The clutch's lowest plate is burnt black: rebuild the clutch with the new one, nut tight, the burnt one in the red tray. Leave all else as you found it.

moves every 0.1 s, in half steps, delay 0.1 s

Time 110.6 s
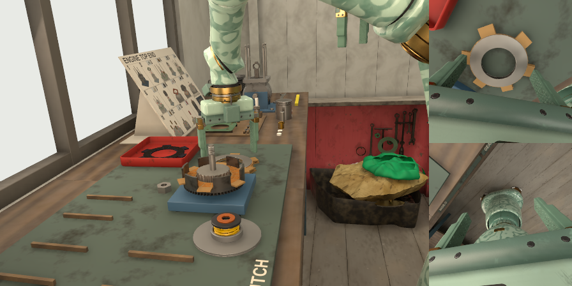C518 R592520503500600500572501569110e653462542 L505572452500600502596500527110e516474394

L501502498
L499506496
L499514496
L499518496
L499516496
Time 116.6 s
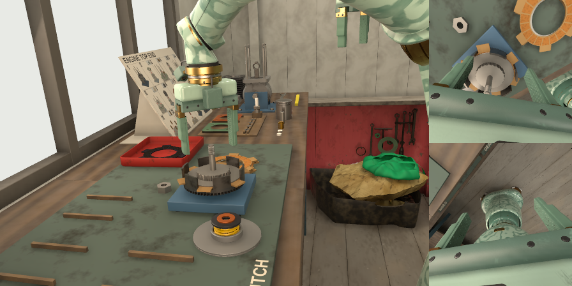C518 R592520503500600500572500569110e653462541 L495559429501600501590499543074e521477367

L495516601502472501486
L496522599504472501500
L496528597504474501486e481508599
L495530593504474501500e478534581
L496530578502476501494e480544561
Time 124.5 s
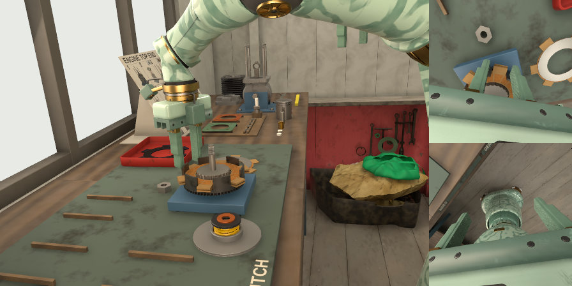C518 R592520503500600500572501569110e653462542 L484563424500600502569499573036e519488363

L512456516500492500515
L524476532500484500500
L538496547500476500521
L547506560500468500500
L553508568502464501519
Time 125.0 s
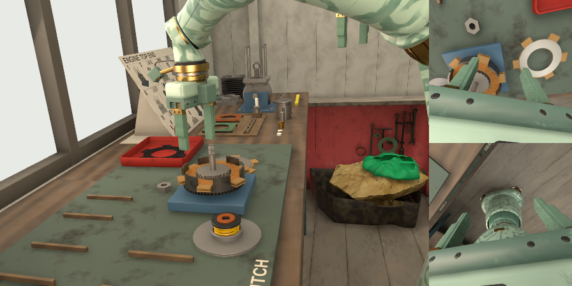C518 R592520503500600500572500569110e653462542 L491558434500600501554499584072e518480371

L555508568502464501500
L549512560502468501519
L538520547502474501500
L527534535500482500500e491502543
L519554527502488499500
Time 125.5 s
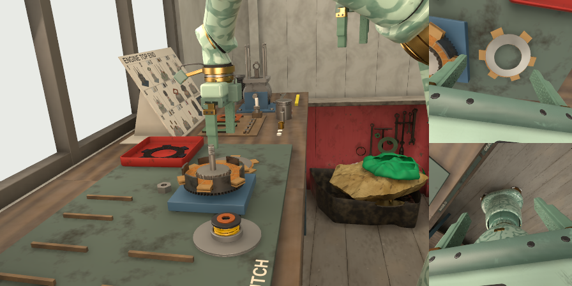C518 R592520503500600500572501569110e653462542 L503563449500600501530499595110e517474386

L515558519502490499500
L510544509
L505524504500498500500
L502510501
hold
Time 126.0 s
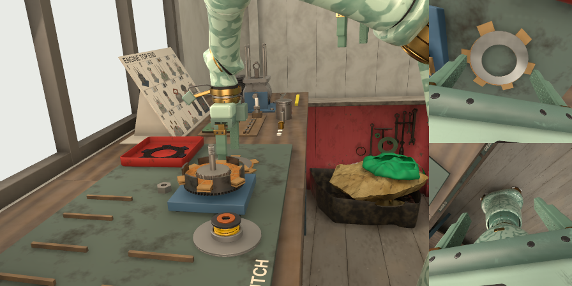C518 R592520503500600500572501569110e653462542 L505574452500600501525499597110e514478393

hold
hold
L501502498
L499508498
L497514495
L497518495
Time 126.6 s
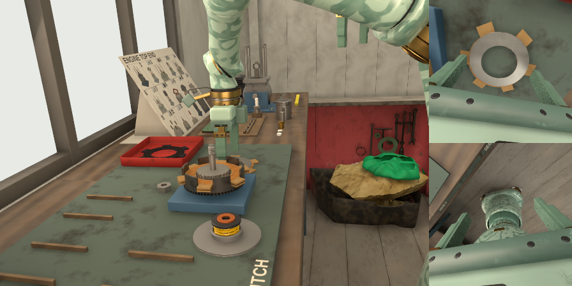C518 R592520503500600500572501569110e653462542 L504576451500600501525499597110e514479393

L499514498
L500508500
L500504500
L500502500
hold
L501502498
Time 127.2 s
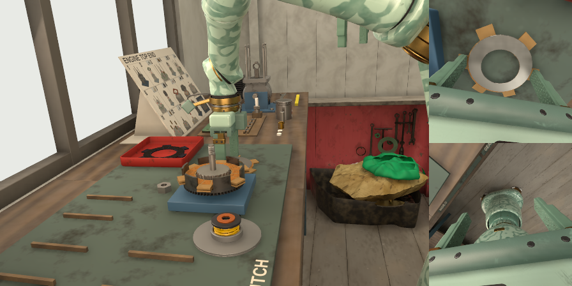C518 R592520503499600500572501569110e653462542 L504578451501600501525498597110e513480393

L501502498499500502487
hold
L501502498500500500500
hold
hold
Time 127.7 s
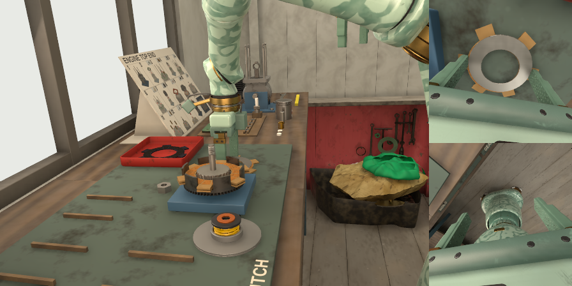C518 R592520503500600500572501569110e653462542 L504578451500600502525498597105e514480393

hold
L501488498
L501472498
L502442494
L499420489500498500500
L496420480e518474455
L495434469
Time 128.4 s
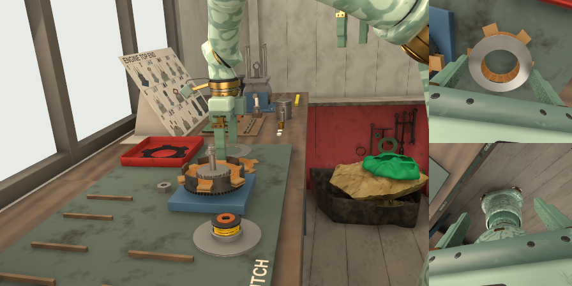C518 R592520503500600500572501569110e653462542 L504565449500600502524498597105e517473385

L490444449
L487446431
L488454430
L486464435
L484478428
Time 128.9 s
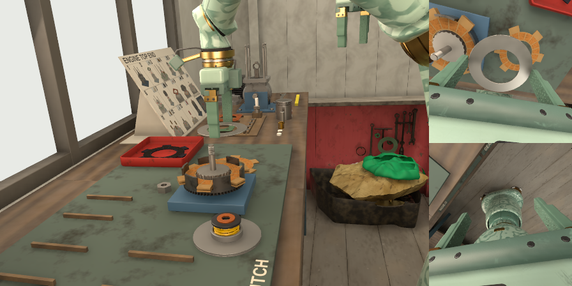C518 R592520503499600500572501569110e653462542 L501551434500600503525497597105e523474366

L484492422498498499500e520546427
L484504420e519558429
L486514427e520556441
L491534447e514548460
L493550467e504542480
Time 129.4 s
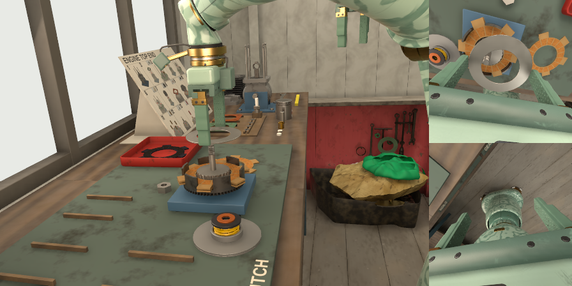C518 R592520503500600500572501569110e653462542 L497552415500600503524497597105e528488349

L496546480
L500534487
L502516494
hold
L500500500
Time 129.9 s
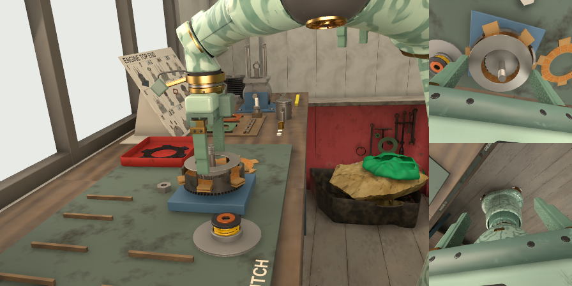C518 R592520503500600500572501569110e653462542 L496561412500600502524498597105e528492347

hold
hold
hold
L502502501
L502508501
L502516501
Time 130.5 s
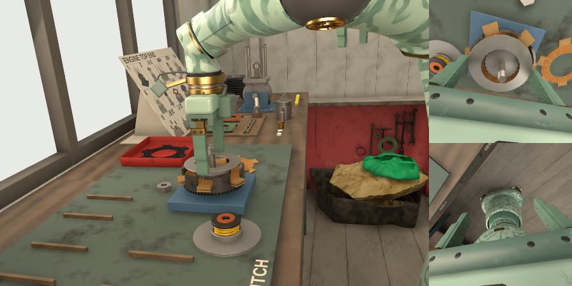C518 R592520503500600500572501569110e653462542 L496561412500600502524498597105e528492347

L502520501
L500516500
L501510498
L501506498
hold
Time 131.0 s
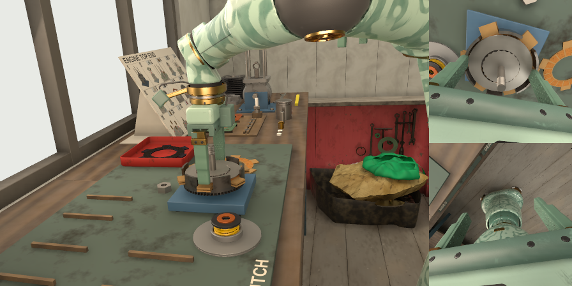C518 R592520503500600500572501569110e653462542 L496566412500600503524497597105e528495347

hold
hold
hold
L501500498498500499510
hold
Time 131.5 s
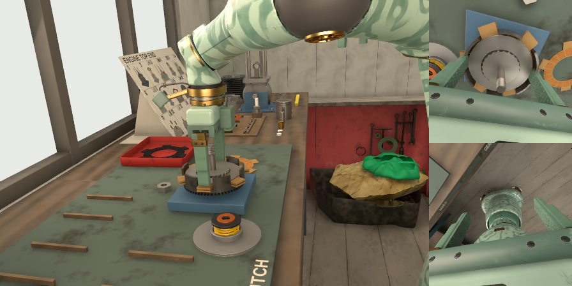C518 R592520503500600500572501569110e653462542 L496566412500600502524498597105e527496348

hold
hold
L501492498
L502478499
L500460506499496502494
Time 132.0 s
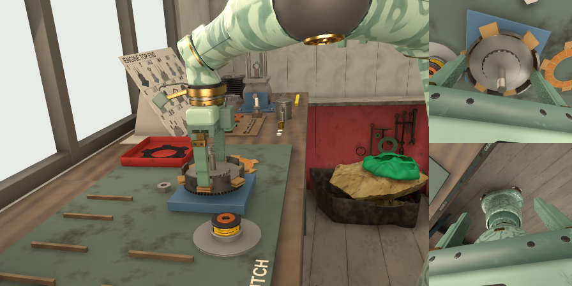C518 R592520503500600500572501569110e653462542 L496566412501600502524498597110e527496348

L496442520499492502500
L492440533500486500486
L490446547501480498500
L488460561500476500481
L487480578502470501500
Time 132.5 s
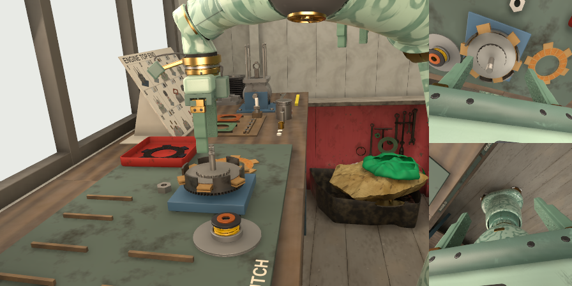C518 R592520503500600500572500569110e653462542 L494551420500600501512499599076e524483357

L484506587502464501481
L481532586502464501500
L483548578504468501491
L487552563504474501500
L491556543501480502497
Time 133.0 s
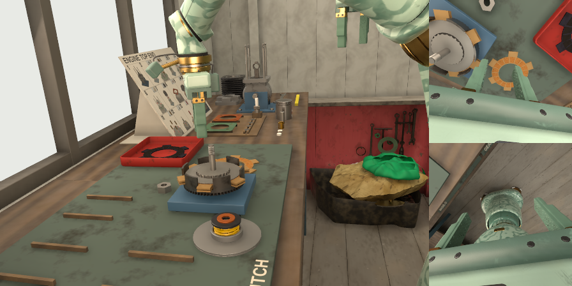C518 R592520503500600500572501569110e653462542 L489558442501600501481500598043e517474383

L493568525501488502500
L495570511
L497552503504498501500
L498530499
L499512498
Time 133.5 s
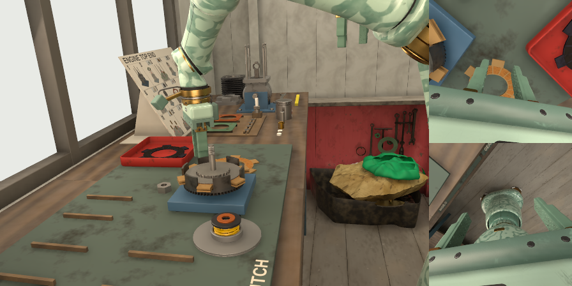C518 R592520503500600500572501569110e653462542 L488574447500600501473499596040e514480391

L501502498
hold
hold
L499502498
L499506496500498500500
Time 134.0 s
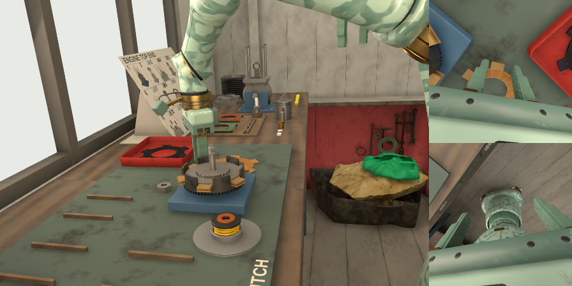C518 R592520503500600500572501569110e653462542 L488575447500600502473498596040e513480391

L500512494
L500516494500498500500
L499514496
L501510498
hold
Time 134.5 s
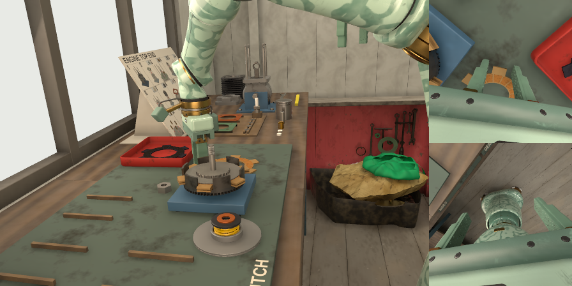C518 R592520503500600500572501569110e653462542 L488578446500600502471498596040e513482391

hold
L502498501500500500460
hold
hold
hold
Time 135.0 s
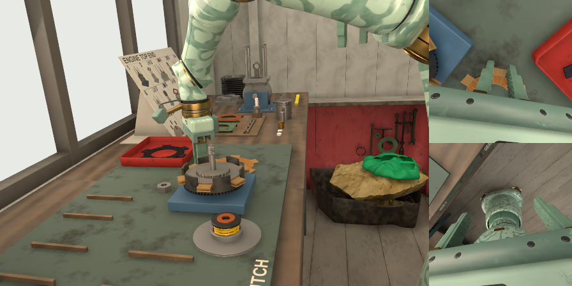C518 R592520503500600500572501569110e653462542 L488579446500600502471498596023e513482392

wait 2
L501486498
L501466498
L501438496e511476478
L498418491e515470471
L496418480e518470461
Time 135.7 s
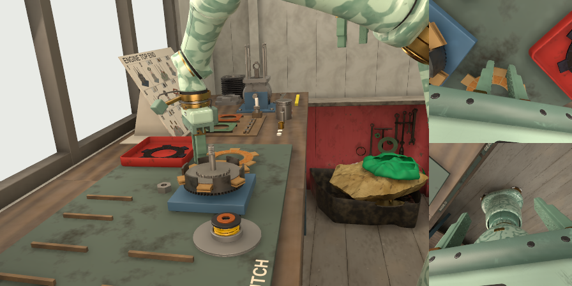C518 R592520503500600500572501569110e653462542 L488569445500600502471498596023e515477387

L492426462e518478453
L487434440e521488435
L481442417e523500423
L477458401e524516413
L477478395e523532415
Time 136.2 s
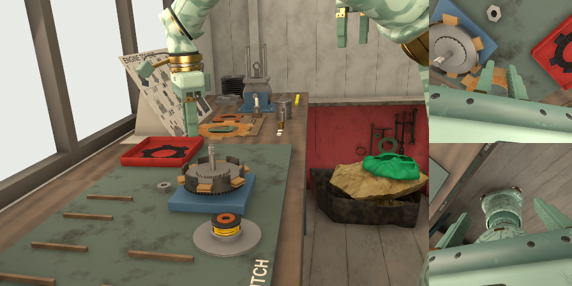C518 R592520503500600500572501569110e653462542 L484551430500600503472497596023e521476368

L480496404e520542427
L484512420e515546442
L489532440496500501500e508548461
L493550460
L494548477
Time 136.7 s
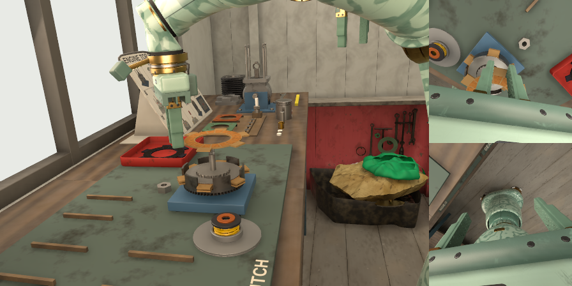C518 R592520503500600500572501569110e653462542 L480554410500600502472498596023e525488353

L498536487
L500518494
hold
hold
hold
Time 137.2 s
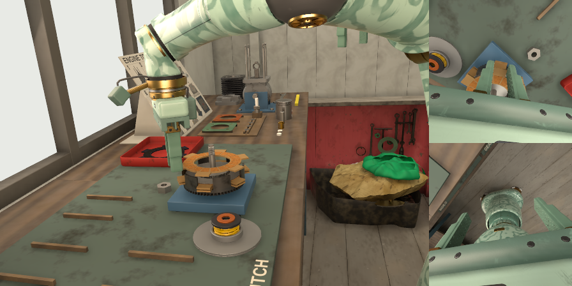C518 R592520503500600500572501569110e653462542 L479561407500600501472499596023e525492352

L502504499
L502510501
L502514501
L500516500
L502514501
L501510498
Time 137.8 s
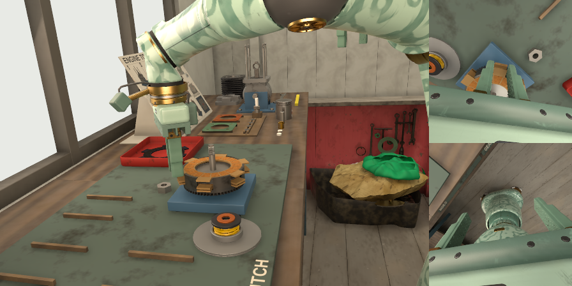C518 R592520503500600500572501569110e653462542 L479565407500600501472499596023e524493352

L501504498
L501502498
hold
hold
L502500501500500500513
hold
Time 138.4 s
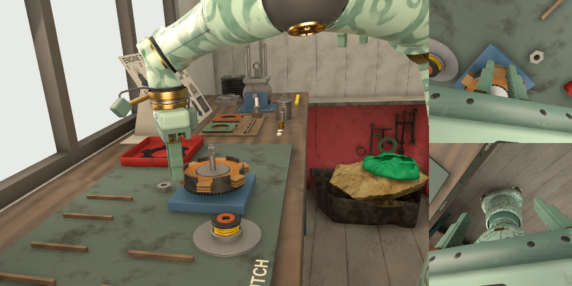C518 R592520503500600500572501569110e653462542 L479566407500600502472498596023e524493352

hold
L501498498
L501492498
L500480500
L503470497
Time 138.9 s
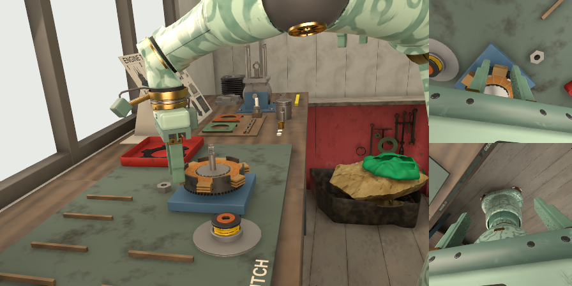C518 R592520503500600500572501569110e653462542 L479565407500600502472498596036e524493352

L507464490500496500500
L516470475500490500507
L529486459500482500500e530464476
L540498443500474500509
L548502429500468500500
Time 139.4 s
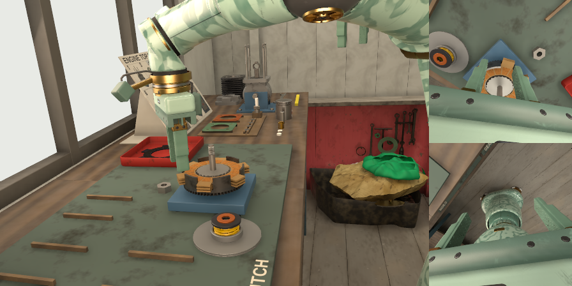C518 R592520503500600500572501569110e653462542 L483559401500600502463498593052e532484346

L553504422499464498508
L552508424499464498500
L547516433501470498504
L539530445500476500500
L530538457498482499500
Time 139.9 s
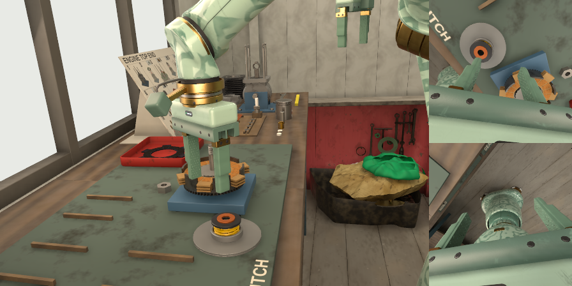C518 R592520503500600500572501569110e653462542 L496562382500600502436498577064e546471341

L518532474499488498500
L508520488
L504510495500498500500
hold
hold
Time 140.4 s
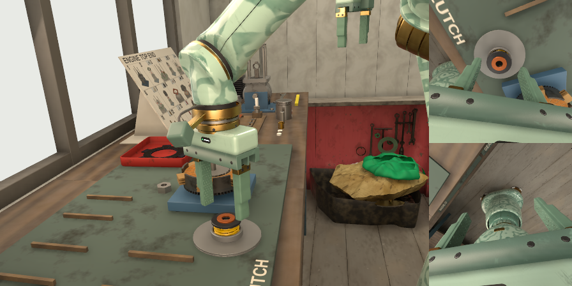C518 R592520503500600500572501569110e653462542 L500568377500600502430499572064e547471340

hold
L501508498
L503518497500500500496
L502530499
L502534501500500500497
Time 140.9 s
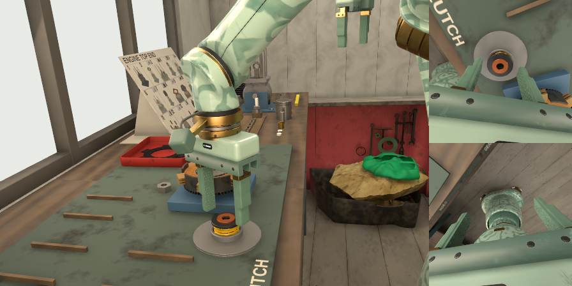C518 R592520503499600500572501569110e653462542 L500572377500600502430499572060e545473340

L500530500e488522497
L501522498
L501512498
hold
hold
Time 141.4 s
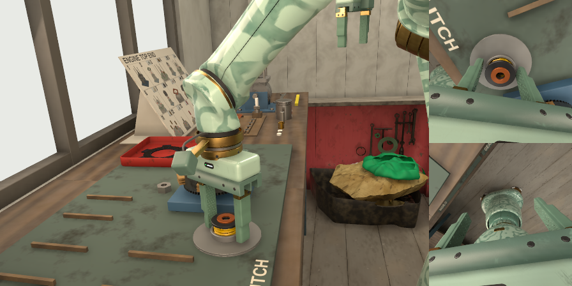C518 R592520503499600500572501569110e653462542 L500577377500600502430499572057e543476340

hold
L500498500500500500495
hold
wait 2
L500500500500500500496
hold
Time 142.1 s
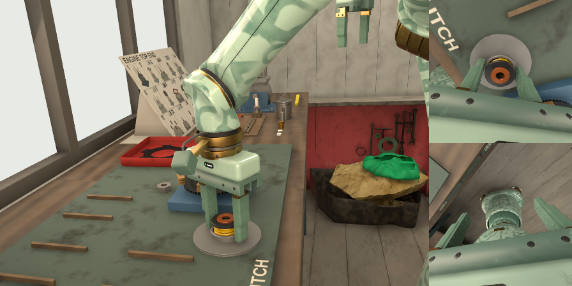C518 R592520503500600500572501569110e653462542 L500577377500600502430499572050e543476340

L500500500500500500490
hold
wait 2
L502490501
L502480501
L500462500
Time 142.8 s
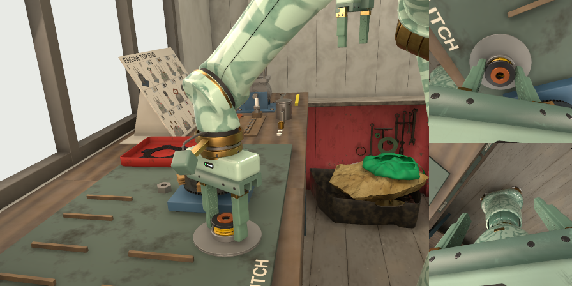C518 R592520503500600500572501569110e653462542 L500577377500600502430499572049e543476340

L502448501
L501442504
L500442508
L499442516
L498442527e509482505
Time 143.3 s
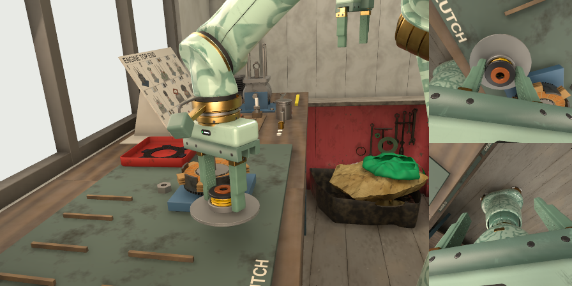C518 R592520503500600500572501569110e653462542 L500563378500600502430499572049e549468341

L496446543
L492450560
L492456577
L492466583
L491478585501500502500
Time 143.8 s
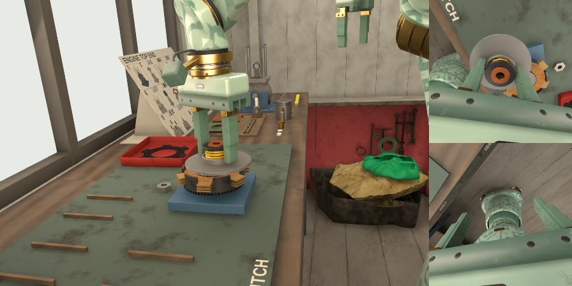C518 R592520503500600500572500569110e653462542 L498549394501600501430500572049e544464348

L490490583e456508537
L493498567
L494502548
L498506527
L499508510
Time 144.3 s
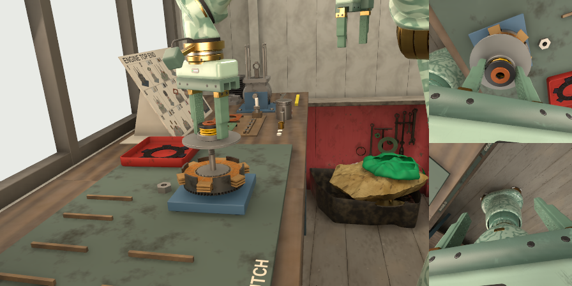C518 R592520503500600500572500569110e653462542 L496548411500600501430499572049e535465356

L499506502
hold
hold
hold
L502502501
L502504501
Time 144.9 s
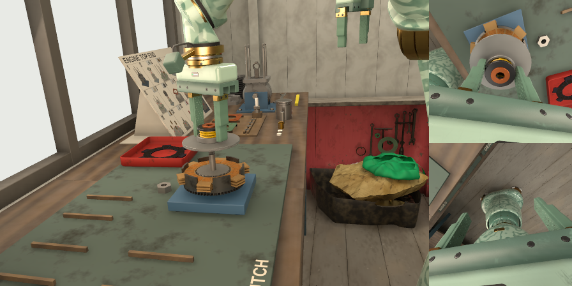C518 R592520503500600500572501569110e653462542 L496550412500600502430499572049e534466357

L500504500
L501502498
L501502498
hold
hold
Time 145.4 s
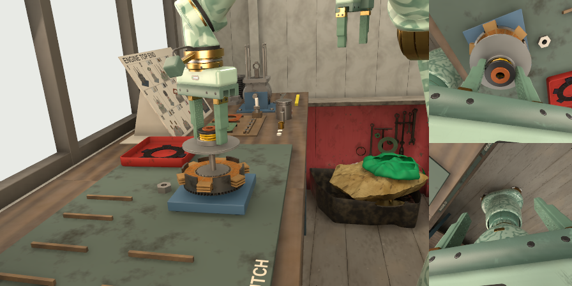C518 R592520503500600500572501569110e653462542 L496551412500600502430499571049e533467357

hold
L502504501
L502512501
L502516499
L501512498
L500508500500502500500
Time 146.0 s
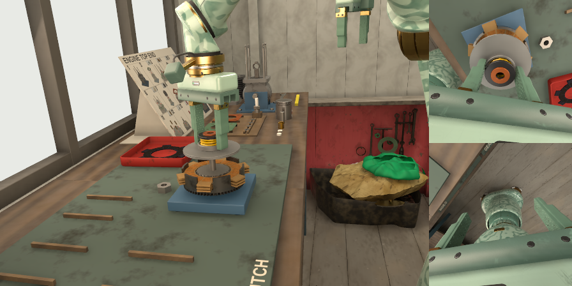C518 R592520503500600500572501569110e653462542 L496554412500600502430499571049e532468357

L502504501
L502504501
hold
L501500498
hold
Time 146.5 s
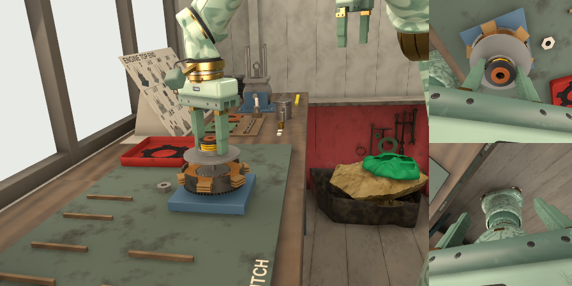C518 R592520503500600500572501569110e653462542 L496556412500600502431499572049e532469357

hold
L500504500
L500508500
L500510500
L500514500
L498518499
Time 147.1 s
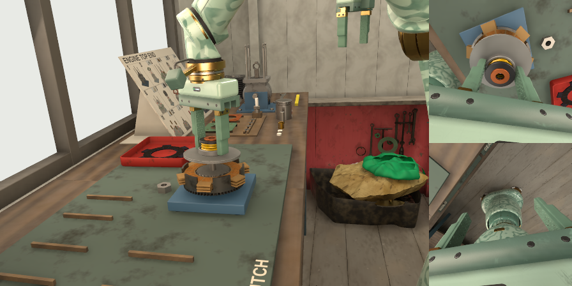C518 R592520503499600500572501569110e653462542 L496557412500600501431499572049e531469357

L500508500
L500500500
hold
L501498498
hold
